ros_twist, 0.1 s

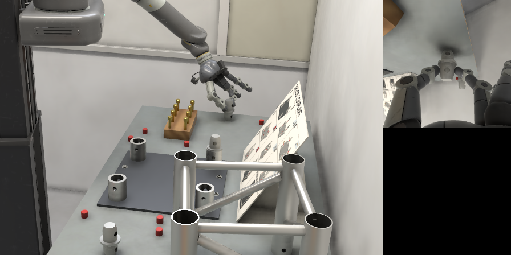R 603 354 65, 44 -43 -79, 70 72 0, 32, tips 0 -29 176, 30 125 157, 0 26 178, -30 125 157. Base. Camera 237 -1446 775, 12 91 -41, 99 -11 4

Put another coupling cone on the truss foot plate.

twist: {linear: {x: 0.000, y: 0.000, z: 0.000}, angular: {x: 0.00, y: 0.00, z: 0.00}}
gripper: {position: 0.013}
thumb: {thumb_x: 0.000, thumb_y: 0.104, thumb_z: -0.041}
index: {index_x: 0.000, index_y: -0.040, index_z: 0.030}
middle: {middle_x: 0.000, middle_y: -0.148, middle_z: -0.071}
ring: {ring_x: 0.000, ring_y: -0.040, ring_z: 0.030}
cmd_vel: {linear: {x: 0.000, y: 0.000}, angular: {z: 0.00}}
